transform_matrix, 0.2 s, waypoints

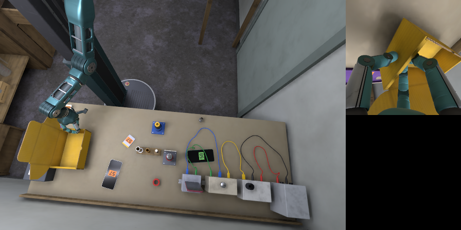R -50 -464 95, 6 -47 -88, 12 -87 48, 8, tips 0 -21 152, 7 4 152, -6 4 153. Base. Camera 527 -572 1072, -4 30 -95, 98 18 1
matrix: 0.991 0.116 0.063 -0.050 0.132 -0.871 -0.473 -0.464 0.000 0.477 -0.879 0.095; gripper: 0.008; thumb: 0.000 -0.021 0.152; index: 0.007 0.004 0.152; middle: -0.006 0.004 0.153
base: 0.000 0.000 0.000

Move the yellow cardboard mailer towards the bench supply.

matrix: 0.991 0.125 0.048 -0.048 0.131 -0.836 -0.533 -0.463 -0.027 0.535 -0.845 0.107; gripper: 0.001; thumb: 0.000 -0.012 0.149; index: -0.001 -0.001 0.147; middle: 0.003 -0.002 0.147
